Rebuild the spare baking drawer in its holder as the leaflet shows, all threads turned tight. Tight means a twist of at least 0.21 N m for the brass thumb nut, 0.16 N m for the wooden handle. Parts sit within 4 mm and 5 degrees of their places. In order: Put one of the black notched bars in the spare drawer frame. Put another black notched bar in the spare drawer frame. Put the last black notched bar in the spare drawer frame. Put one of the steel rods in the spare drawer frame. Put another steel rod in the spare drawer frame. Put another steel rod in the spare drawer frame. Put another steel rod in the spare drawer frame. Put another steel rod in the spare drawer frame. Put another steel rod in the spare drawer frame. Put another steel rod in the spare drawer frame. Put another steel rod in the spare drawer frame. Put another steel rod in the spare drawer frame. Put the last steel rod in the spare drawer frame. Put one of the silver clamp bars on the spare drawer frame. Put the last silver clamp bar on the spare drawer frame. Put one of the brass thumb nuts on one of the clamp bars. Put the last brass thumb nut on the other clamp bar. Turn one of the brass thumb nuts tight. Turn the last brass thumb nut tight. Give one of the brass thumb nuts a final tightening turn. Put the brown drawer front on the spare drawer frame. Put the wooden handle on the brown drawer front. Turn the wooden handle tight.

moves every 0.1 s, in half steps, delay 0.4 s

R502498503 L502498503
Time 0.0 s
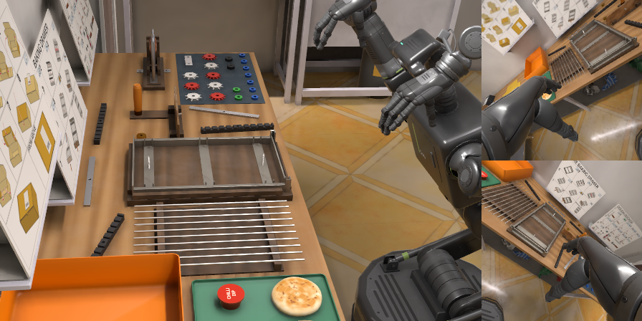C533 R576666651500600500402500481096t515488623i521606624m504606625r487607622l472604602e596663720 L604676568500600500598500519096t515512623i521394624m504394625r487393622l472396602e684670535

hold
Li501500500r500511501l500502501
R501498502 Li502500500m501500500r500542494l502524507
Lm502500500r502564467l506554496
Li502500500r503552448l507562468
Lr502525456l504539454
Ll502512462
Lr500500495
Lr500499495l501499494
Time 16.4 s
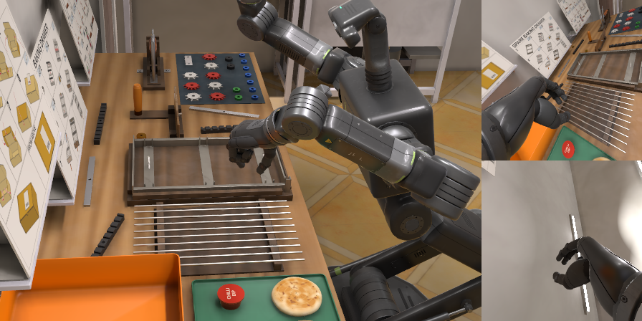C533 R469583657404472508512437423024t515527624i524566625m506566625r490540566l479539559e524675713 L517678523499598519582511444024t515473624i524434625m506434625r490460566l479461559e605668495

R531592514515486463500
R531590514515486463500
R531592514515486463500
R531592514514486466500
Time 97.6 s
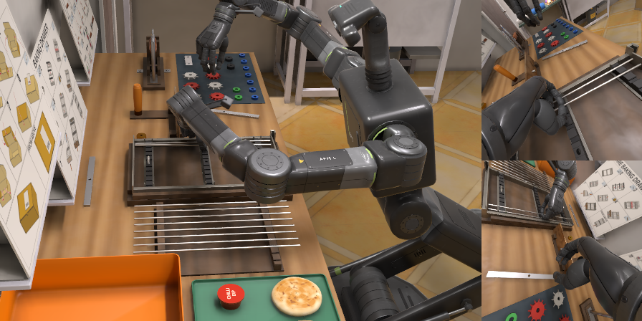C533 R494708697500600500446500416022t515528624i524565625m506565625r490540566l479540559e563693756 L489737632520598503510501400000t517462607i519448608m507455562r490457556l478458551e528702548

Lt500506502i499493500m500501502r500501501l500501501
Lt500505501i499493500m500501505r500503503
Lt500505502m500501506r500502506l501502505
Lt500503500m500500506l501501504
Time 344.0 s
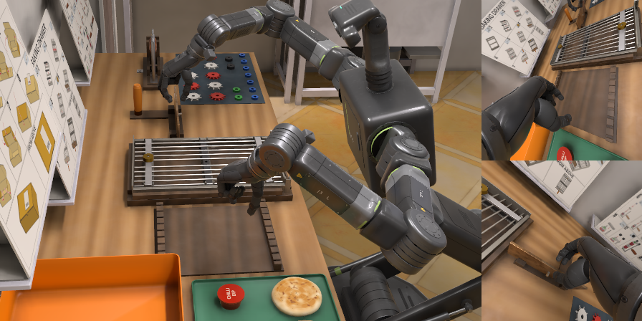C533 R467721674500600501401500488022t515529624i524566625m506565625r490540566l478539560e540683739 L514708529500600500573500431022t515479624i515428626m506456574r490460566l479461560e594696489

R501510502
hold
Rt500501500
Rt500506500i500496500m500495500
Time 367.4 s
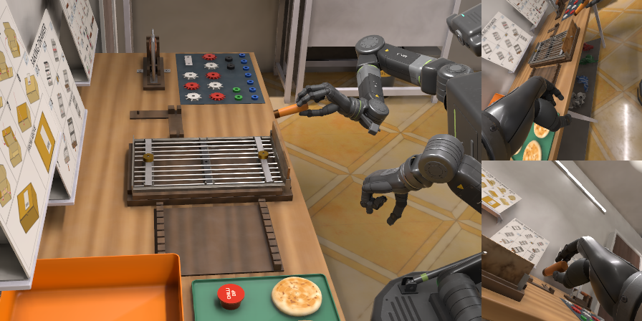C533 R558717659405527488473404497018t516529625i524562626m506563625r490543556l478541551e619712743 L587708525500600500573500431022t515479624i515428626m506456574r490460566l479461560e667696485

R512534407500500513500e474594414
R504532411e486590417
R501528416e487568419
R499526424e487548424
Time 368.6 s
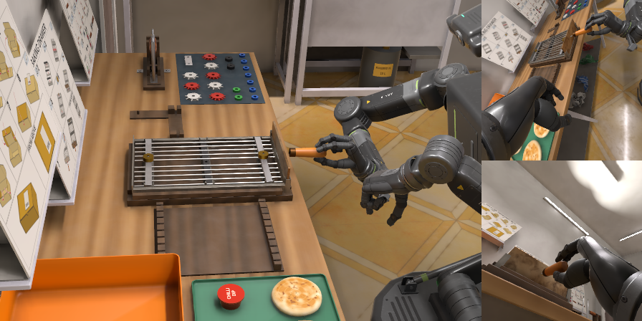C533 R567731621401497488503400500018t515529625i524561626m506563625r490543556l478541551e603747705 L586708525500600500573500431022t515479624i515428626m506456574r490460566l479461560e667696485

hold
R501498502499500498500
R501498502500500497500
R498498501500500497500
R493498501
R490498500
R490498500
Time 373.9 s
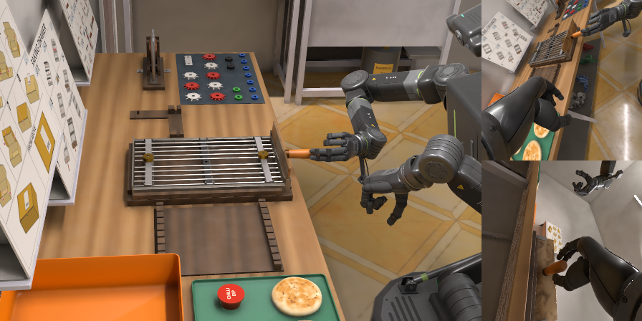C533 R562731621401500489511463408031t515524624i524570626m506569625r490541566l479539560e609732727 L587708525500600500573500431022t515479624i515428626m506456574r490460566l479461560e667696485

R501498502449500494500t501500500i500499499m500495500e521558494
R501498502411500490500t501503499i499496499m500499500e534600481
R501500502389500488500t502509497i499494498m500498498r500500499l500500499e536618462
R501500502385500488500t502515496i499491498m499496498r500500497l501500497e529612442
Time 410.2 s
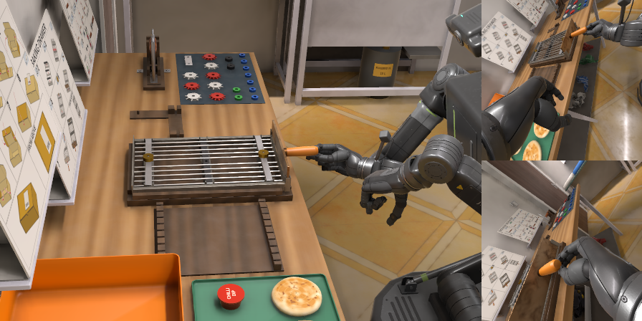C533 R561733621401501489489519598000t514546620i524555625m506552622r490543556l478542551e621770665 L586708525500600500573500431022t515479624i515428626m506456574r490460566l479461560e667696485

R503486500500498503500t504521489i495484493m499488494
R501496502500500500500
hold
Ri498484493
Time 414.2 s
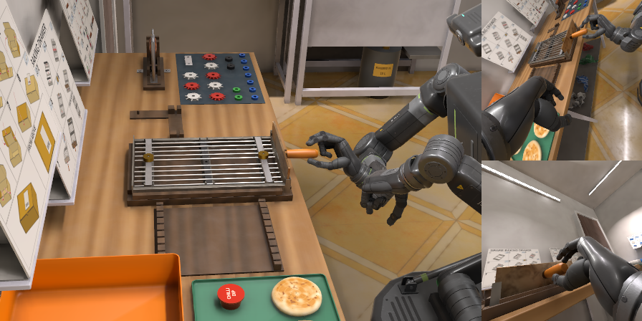C533 R561730620401498487494418557031t515523625i524569626m506570625r490540566l478539560e620769688 L587708525500600500573500431022t515479624i515428626m506456574r490460566l479461560e667696485

hold
Ri500496500m500497500
R502502503499500498500i500494500m500495500
R501506504496500498500i500494500
R501504504495500496500i500494500m500495500
R500500503493500498500i500494500m500495500
R501498502489500499500i500494500m500495500
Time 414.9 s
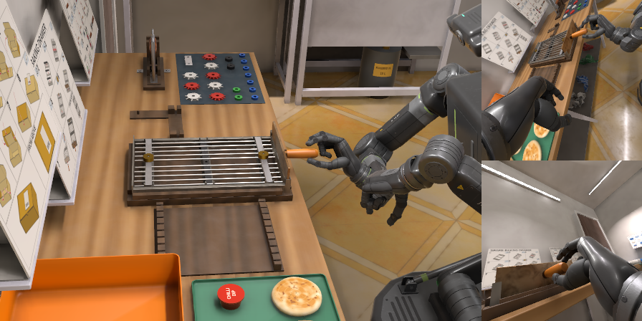C533 R561730620401498487494418557030t515524625i524568626m506569625r490540566l478539560e620769688 L587708525500600500573500431022t515479624i515428626m506456574r490460566l479461560e667696485

R501498502480500498500i500499500m500495500
R503498500478500497500m500495500
R503498500476500498500t500503500i499496499m500499500
R501498502476500498500t501516497i498489497m500494497r500500499l500501499
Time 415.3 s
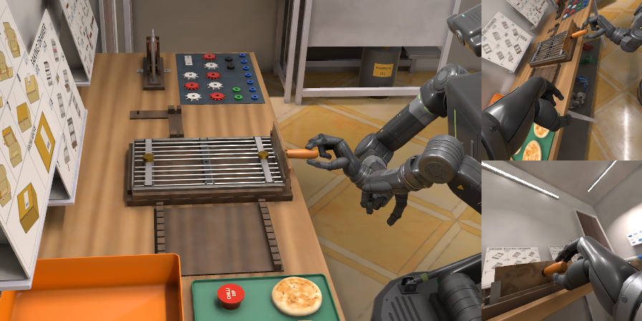C533 R561731621401500487493420560022t515525625i524561626m506563625r490540566l478539560e621770688 L587708525500600500573500431022t515479624i515428626m506456574r490460566l479461560e667696485

R501498502478500497500t503528491i497484494m499488493r500500497l501500497
R501500502478500497500t504530489i497484493m499486492
R501500502478500497500t504524492i497487495m499488494r500500497l501501497
R501498502475500497500r500500497l501501497e500502477
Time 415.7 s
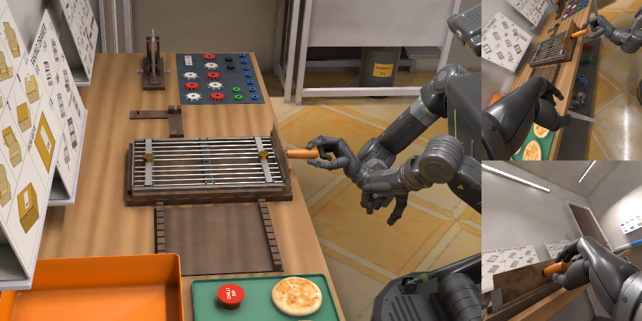C533 R561731621401499487491430571021t515524625i524560626m506560626r490540566l478539560e622771684 L587708525500600500573500431022t515479624i515428626m506456574r490460566l479461560e667696485

R501498502475500497500t506526490i496485494m500487493
R502498503478500497500t507529489i496483493m500485492r500500497l500500498
R502500503478500497500t509533487i496482492m500483491r500500497l500500498
R502500503475500497500t510532487l500500498
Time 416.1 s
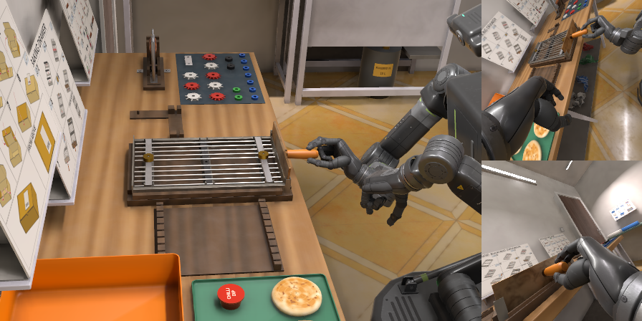C533 R561731620401499487490443581016t513528624i525558626m505560625r490540563l479539557e624773679 L587708525500600500573500431022t515479624i515428626m506456574r490460566l479461560e667696485

R502500503476500496500t512533487i497483493r500501498l500501498
R501500502482500496500t513533487r500501498
R503500500489500499500
R503498500492500499500
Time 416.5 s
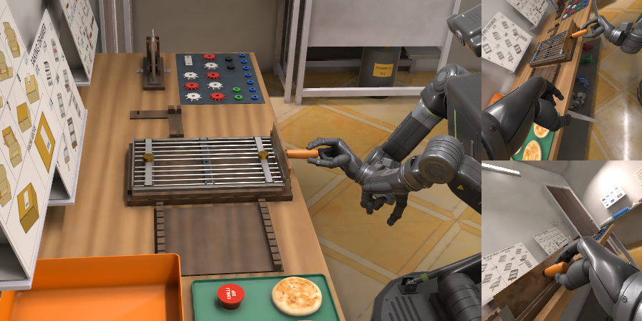C533 R561731620401499487489457590016t509528624i523557626m506560625r490540559l479540554e624773675 L587708525500600500573500431022t515479624i515428626m506456574r490460566l479461560e666696485

R501498502492500499500t515533487m497482491r499501499l500501499
R501498502490500497500
R501498502489500499500
R501498502484498499500t516533486r500502499
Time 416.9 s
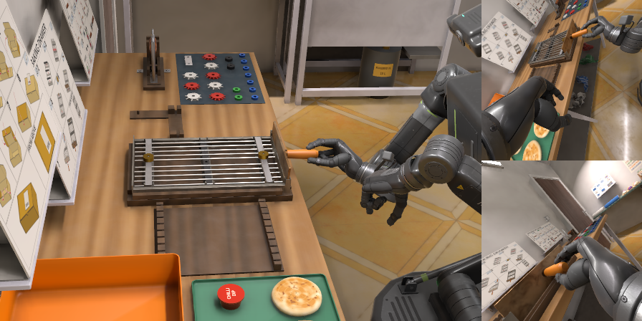C533 R561731621401499488489469594016t509528624i525556626m508561625r490541557l479541552e626774671 L587708525500600500573500431022t515479624i515428626m506456574r490460566l479461560e666696485

R501498502479498499500
R501498502476500496500e502498480
R501498502476500496500
R501498502500500500500t516533486i494483492
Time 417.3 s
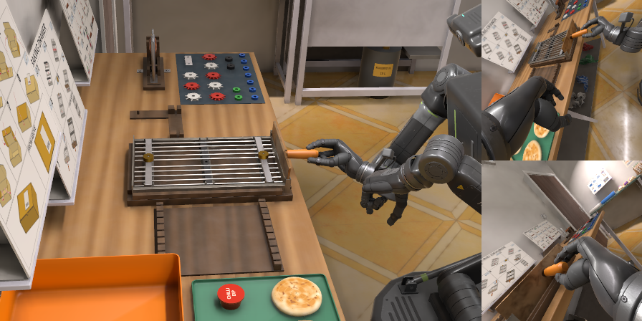C533 R561731621401500488488475596015t510528624i525556626m507560625r490542556l478542551e627774669 L587708525500600500573500431022t515479624i515428626m506456574r490460566l479461560e666696485

hold
hold
hold
hold
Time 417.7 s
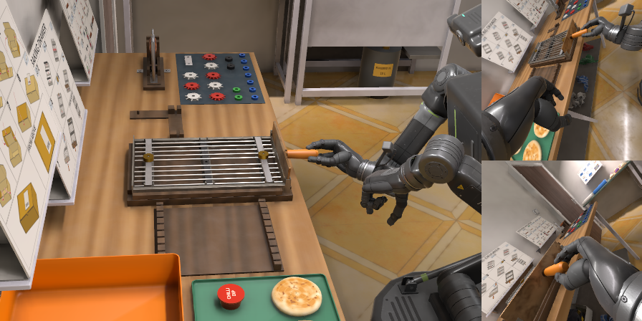C533 R561731620401500488488489599015t511528624i526556625m507561625r490543556l478542551e628774666 L587708525500600500573500431022t515479624i515428626m506456574r490460566l479461560e667696485

Rt515533487m499484492
Rt508516496i500490497m499492497
Rt499500500i501500500m499500500
Rt500499500i500501500m500501500
Rt500499500i499502500m501502500
Rt501498500i499502500m501502500
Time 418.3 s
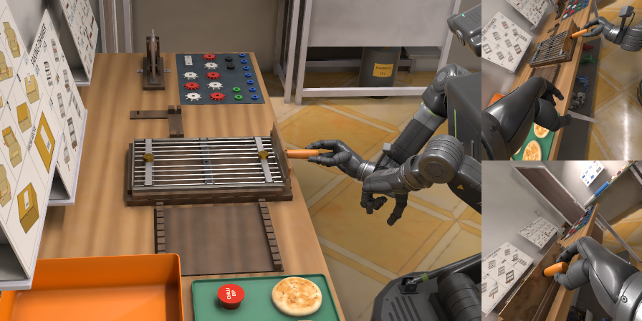C533 R561731621401500488488485598017t513527624i520559626m507560625r490543556l478542551e627774667 L587708525500600500573500431022t515479624i515428626m506456574r490460566l479461560e666696485

Rt501497500i499503500m500503500
Rt501494500i500510499m500509500r500499502l500500502
Rt502497500i502510499r500498506l500499504
Rt502500500i503506499m500505500r500498504l501497505
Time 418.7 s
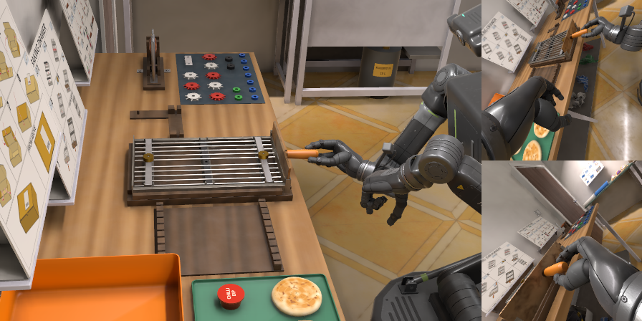C533 R561731620401500488488485598022t512525624i521562627m507562625r490543556l478542551e627774667 L587708525500600500573500431022t515479624i515428626m506456574r490460566l479461560e667696485

Ri503501500r500499507l501498505
R516498505t501502500r500499505l500500503
R541498506i501499500r500499505l500500503e526514498
R563498509r500500502e543522497
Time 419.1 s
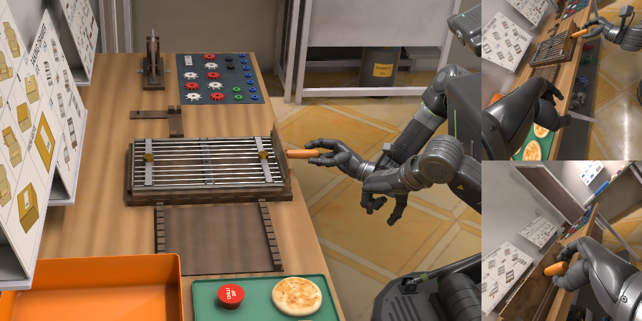C533 R561731620401500487488485598035t514521624i521571626m507571626r490542559l478541554e627774667 L587708525500600500573500431022t515479624i515428626m506456574r490460566l479461560e667696485

R577498511r500500501e556526494
R574498511l501500501
R560498509
R538498506
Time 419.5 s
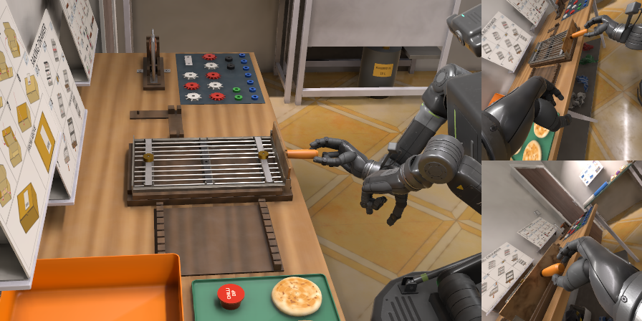C533 R566731621401500487488485598033t515523624i524571626m507571625r490540565l478540558e630775667 L587708525500600500573500431022t515479624i515428626m506456574r490460566l479461560e667696485

hold
R504500502
hold
hold
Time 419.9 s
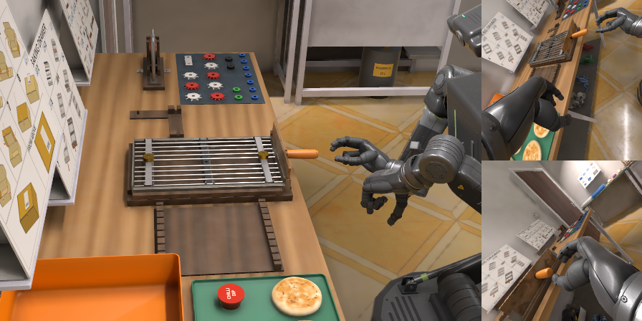C533 R580731623401500487487485598033t515523624i524571625m507571625r490540566l479539559e639780667 L587708525500600500573500431022t515479624i515428626m506456574r490460566l479461560e666696485

hold
hold
hold
hold
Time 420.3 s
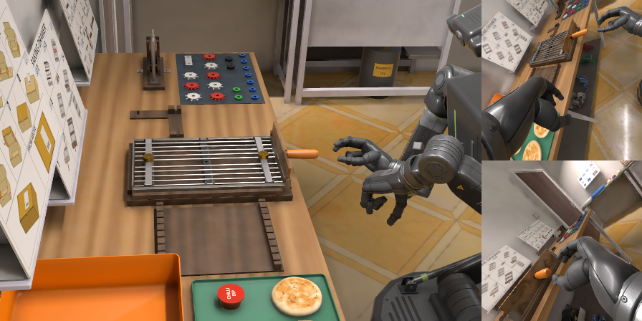C533 R581731623401500487488485598033t515523624i524571625m507571625r490540566l479539559e641780667 L587708525500600500573500431022t515479624i515428626m506456574r490460566l479461560e666696485

hold
hold
hold
hold
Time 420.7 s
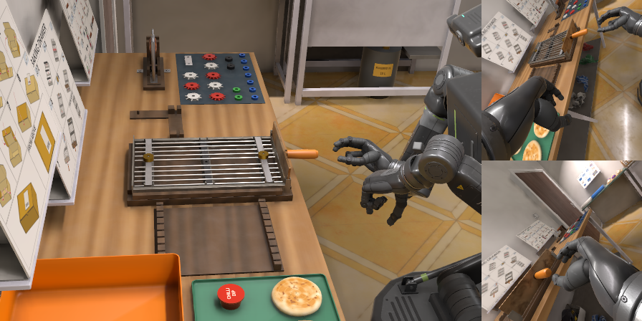C533 R581731623401500488488485598033t515523624i524571625m507571625r490540566l479539559e641780667 L587708525500600500573500431022t515479624i515428626m506456574r490460566l479461560e666696485

hold
hold
hold
hold
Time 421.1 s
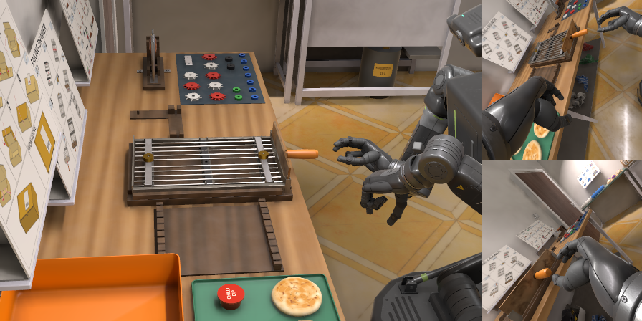C533 R581731623401500488488485598033t515523624i524571625m507571625r490540566l479539559e641780667 L587708525500600500573500431022t515479624i515428626m506456574r490460566l479461560e666696485

done
